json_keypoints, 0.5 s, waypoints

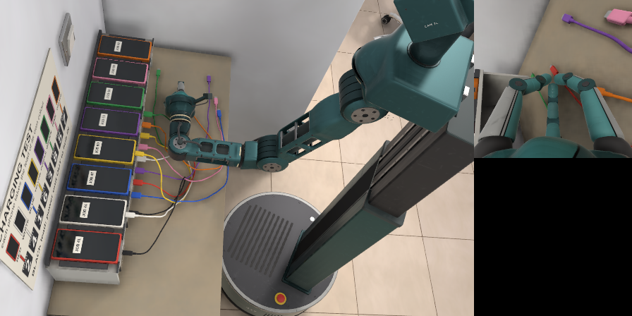R 556 -63 33, 38 -75 -54, -24 48 -84, 6, tips 0 -12 153, 10 6 152, -10 6 152. Base. Camera 205 733 1228, 7 -49 -87, -89 -41 17
{"arm": {"points": [510.0, 27.4, 97.7, 559.3, -69.1, 44.6, 552.8, -56.5, 22.3], "thumb": [0.0, -11.9, 152.5], "index": [9.7, 5.6, 152.1], "middle": [-9.9, 5.7, 152.2]}, "base": [0.0, 0.0, 0.000]}

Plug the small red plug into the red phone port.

{"arm": {"points": [528.1, -1.1, 96.7, 575.4, -103.4, 50.2, 565.9, -82.7, 14.4], "thumb": [0.0, -19.5, 152.5], "index": [17.3, 9.3, 152.1], "middle": [-17.4, 9.4, 152.2]}, "base": [-0.1, 0.0, 0.000]}
